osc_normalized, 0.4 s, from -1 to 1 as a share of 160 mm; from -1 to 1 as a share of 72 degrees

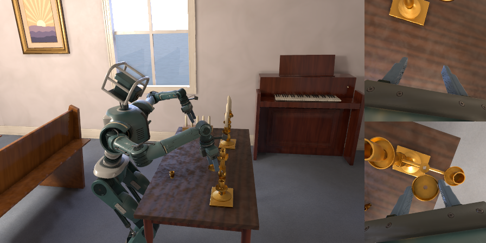R 575 -307 251, 22 12 -97, 51 -86 1, 54. L 378 389 236, 41 -1 -91, 0 -100 1, 73. Base. Camera 661 -1538 930, -18 92 -34, 98 18 -3

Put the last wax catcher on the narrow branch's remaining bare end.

[0.192, 0.078, -0.052, 0.000, 0.000, 0.000, 0.19, 0.000, 0.000, 0.000, 0.000, 0.000, 0.000, -0.33, 0.000, 0.000, 0.000]
